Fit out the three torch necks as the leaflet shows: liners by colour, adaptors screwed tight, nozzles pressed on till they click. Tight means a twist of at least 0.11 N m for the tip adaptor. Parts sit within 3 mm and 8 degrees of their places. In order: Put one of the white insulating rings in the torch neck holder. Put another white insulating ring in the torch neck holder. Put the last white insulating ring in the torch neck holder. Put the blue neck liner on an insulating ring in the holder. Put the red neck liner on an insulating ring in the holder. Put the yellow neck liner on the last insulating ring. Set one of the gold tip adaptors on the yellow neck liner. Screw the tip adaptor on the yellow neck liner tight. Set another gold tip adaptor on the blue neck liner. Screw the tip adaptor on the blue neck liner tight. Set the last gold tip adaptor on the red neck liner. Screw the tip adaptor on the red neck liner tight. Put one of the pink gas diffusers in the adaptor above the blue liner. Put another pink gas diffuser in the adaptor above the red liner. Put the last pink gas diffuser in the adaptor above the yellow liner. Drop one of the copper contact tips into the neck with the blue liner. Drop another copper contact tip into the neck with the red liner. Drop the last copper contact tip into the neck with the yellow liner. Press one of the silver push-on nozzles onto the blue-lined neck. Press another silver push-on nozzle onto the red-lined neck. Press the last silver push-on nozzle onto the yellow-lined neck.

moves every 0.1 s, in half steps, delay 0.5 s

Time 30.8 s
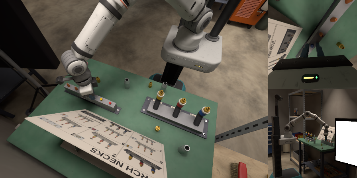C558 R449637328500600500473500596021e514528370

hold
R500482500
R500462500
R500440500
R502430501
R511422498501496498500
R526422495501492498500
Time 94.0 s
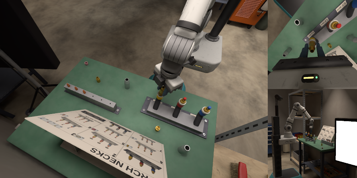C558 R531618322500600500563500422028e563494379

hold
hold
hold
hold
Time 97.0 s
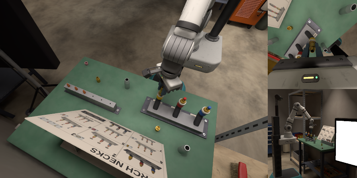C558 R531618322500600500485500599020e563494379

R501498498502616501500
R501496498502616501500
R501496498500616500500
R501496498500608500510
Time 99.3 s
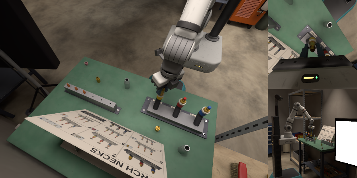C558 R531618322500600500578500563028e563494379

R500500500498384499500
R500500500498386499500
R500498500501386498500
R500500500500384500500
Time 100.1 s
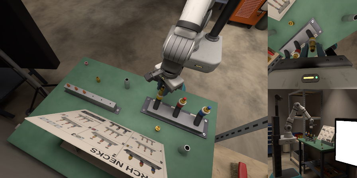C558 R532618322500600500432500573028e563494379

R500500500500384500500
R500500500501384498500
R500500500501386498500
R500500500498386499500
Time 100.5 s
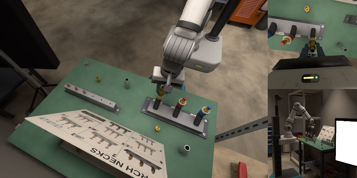C558 R531618322500600500400500499028e563494379

R500498500498384499500
R500498500500384500500
R500500500500384500500
R500500500498384499500
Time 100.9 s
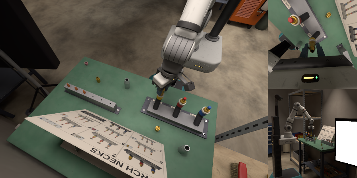C558 R531618322500600500432500426028e563494379

R500500500498384499500
R500500500500392500500
R500500500500430500500
hold
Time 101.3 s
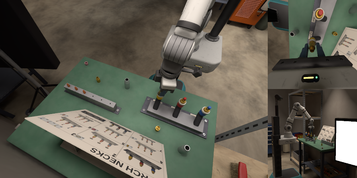C558 R531618322500600500508500400028e563494379

hold
R502498501500500500472
hold
R500500500
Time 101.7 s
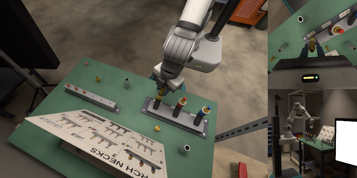C558 R531618322500600500571500429028e563494379

hold
hold
hold
R501500498500546500500
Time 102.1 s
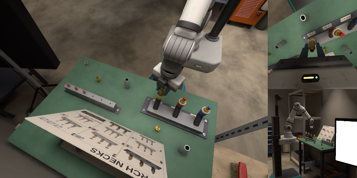C558 R531618322500600500572500431021e563494379

R501500498500592500500
R501500498500616500500
R501500498500616500500
R501500498502618501500
R501500498502618501500
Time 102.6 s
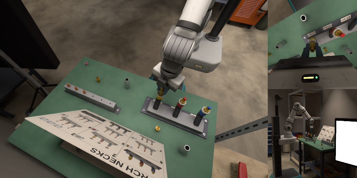C558 R531618322500600500571500429020e563494379

R501500498502618501500
R500500500502616501500
R500500500502616501500
R500500500502618501500
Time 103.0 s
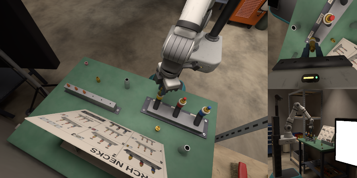C558 R531618322500600500499500400020e563494379

R500500500502618501500
R500500500502616501500
R500500500502614501500
R501500498502616501500
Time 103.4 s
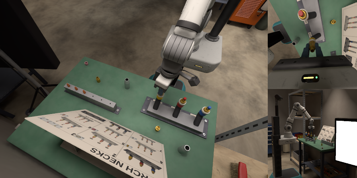C558 R531618322500600500426500433020e563494379

R501500498502616501500
R501500498500616500500
R501500498500616500500
R501498498502616501500
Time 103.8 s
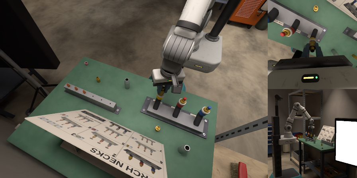C558 R531618322500600500400500509020e563494379

R501498498502616501500
R501498498502616501500
R501498498502616501500
R501498498502616501500
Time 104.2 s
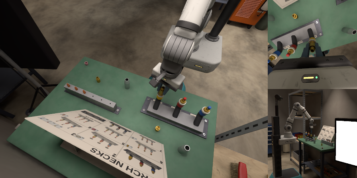C558 R531618322500600500439500579020e563494379

R501498498502616501500
R501498498502614501500
R501498498502614501500
R501498498502616501500
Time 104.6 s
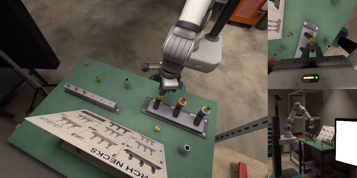C558 R531618322500600500517500599020e563494379

R501498498502616501500
R501498498500608500510
R501498498500570500508
R501498498500528500500
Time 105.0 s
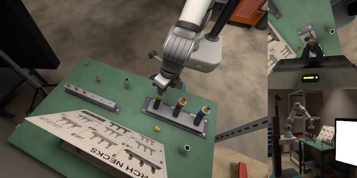C558 R531618322500600500583500555020e563494379

hold
R500500500500500500500
hold
hold
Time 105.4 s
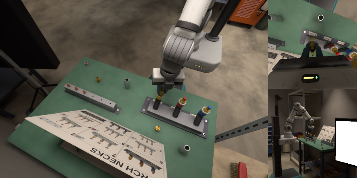C558 R531618322500600500598499481020e563494379

hold
R499498502500454500500
R500498500500408500500
R500500500500386500500
R500500500498386499500
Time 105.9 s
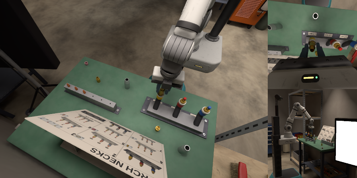C558 R532618322500600500597500476028e563494379

R500500500498384499500
R500498500500384500500
R500500500500384500500
R500500500501386498500
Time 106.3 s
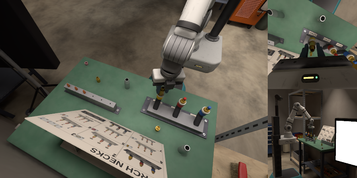C558 R531618322500600500596500526028e563494379

R499500502501386498500
R500500500500384500500
R500500500498384499500
R500500500498384499500
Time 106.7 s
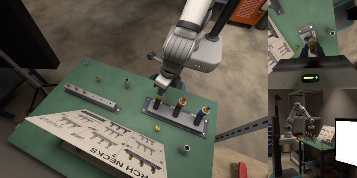C558 R531618322500600500546500589028e563494379

R500498500500384500500
R502498501500384500500
R502500501501384498500
R499500502501386498500
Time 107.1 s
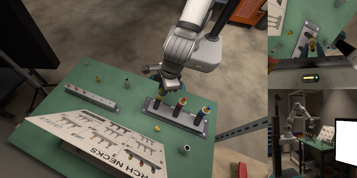C558 R531618322500600500467500594028e563494379

R498500499500386500500
R500500500498384499500
R502500501498384499500
R500500500500384500500
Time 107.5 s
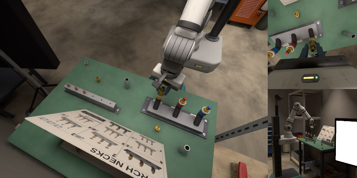C558 R532618322500600500408500540028e563494379

R500498500500384500500
R500500500500384500500
R500500500500386500500
R500500500500386500500
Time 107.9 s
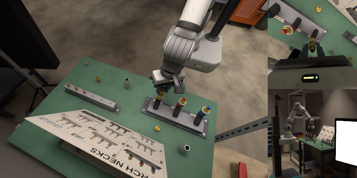C558 R531618322500600500408500460028e563494379

R500498500498384499500
R500498500498384499500
R500500500500384500500
R500500500500392500500
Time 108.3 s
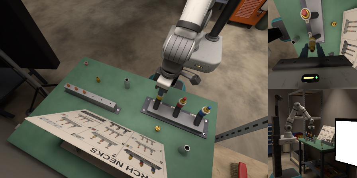C558 R531618322500600500467500406028e563494379

R500500500500430500500
R499500502500472500500
hold
R500500500500500500472
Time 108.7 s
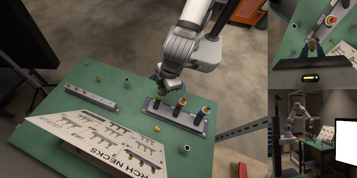C558 R531618322500600500547500412028e563494379

hold
hold
hold
hold
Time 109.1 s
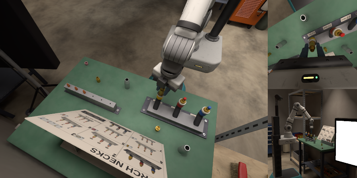C558 R531618322500600500572500431028e563494379

hold
hold
hold
R501500498500542500500
R501500498500584500500
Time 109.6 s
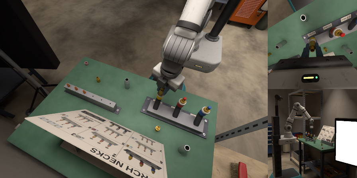C558 R531618322500600500572500431020e563494379

R501500498500604500500
R501500498500606500500
R501500498500606500500
R501498498500606500500
R501498498500606500500
R501498498502606501500
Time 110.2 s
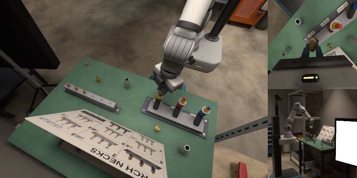C558 R531618322500600500534500406020e563494379

R501498498502606501500
R501498498502606501500
R501498498500606500500
R501498498500606500500
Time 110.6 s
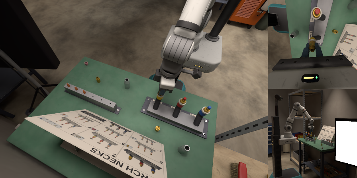C558 R531618322500600500461500408020e563494379

R501498498500606500500
R501498498502608501500
R501498498502608501500
R501498498502606501500
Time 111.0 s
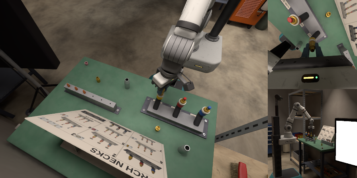C558 R531618322500600500409500459020e563494379

R501498498499606502500
R501498498499602502500
R501498498500580500500
R501498498500554500500
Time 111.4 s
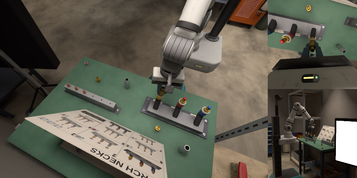C558 R531618322500600500405500532020e563494379

R501498498502542501500
R501498498502538501500
R501498498500530500500
R500500500500498500500
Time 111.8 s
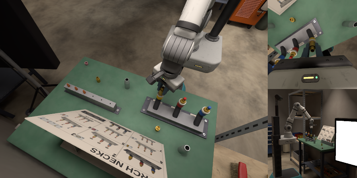C558 R531618322500600500446500584020e563494379

hold
hold
hold
hold
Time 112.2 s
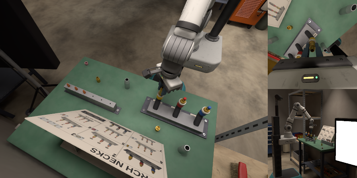C558 R531618322500600500469500595020e563494379

R500500500500498500512
hold
hold
hold
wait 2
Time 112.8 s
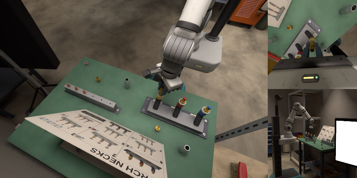C558 R531618322500600500464500593020e563494379

R500482500
R500462500
R501442498
R499434494500496500503
R498446479500484500500
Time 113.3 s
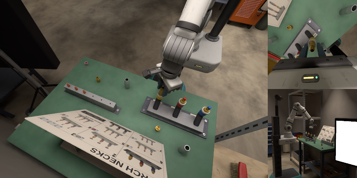C558 R531618322500600500464500593032e563494379

R497466460500472500500
R495486449501466498500
R495500446500464500500
R497520448500464500500
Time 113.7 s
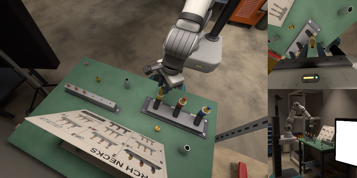C558 R532610322500600500463500593032e566492385

R497538448500464500500
R495558446500462500500
R495574446500462500500
R495582446498464499500
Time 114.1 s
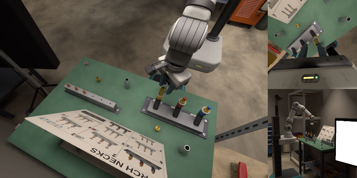C558 R531603314500600500446500584035e565493380

R497586448498464499500
R496584452497466500500
R497578458499470502500
R497560470499480502500
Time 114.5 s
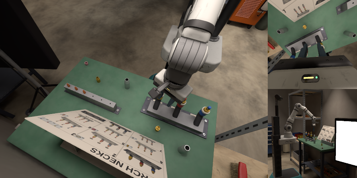C558 R530612303500600501426500567035e561500367

R499542484500488500500
R499520494
R501508498
hold
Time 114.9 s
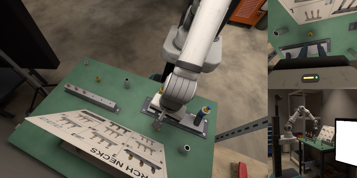C558 R529629292500600500411500546035e556511353

hold
hold
hold
hold
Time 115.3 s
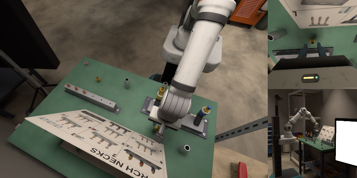C558 R528637289500600501408500539035e554515349

R499512502
R497528500
R497548500
R498556499
R502550501
R502534501
